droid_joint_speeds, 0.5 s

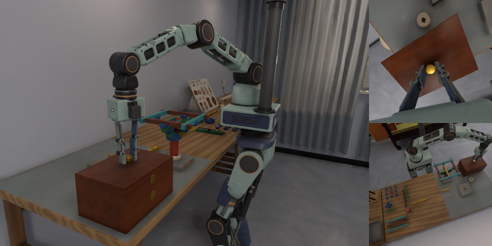R joints -66 61 12 53 -12 68 92, 248 627 967, 0 -1 -100, -27 -96 1, 28. Torso joints 428. Base. Camera -232 1230 1273, 42 -87 -25, -90 -44 3

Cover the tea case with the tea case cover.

[0.00, 0.00, 0.00, 0.00, 0.00, -0.01, -0.01, 0.63, 0.000, 0.000, 0.000, 0.000]
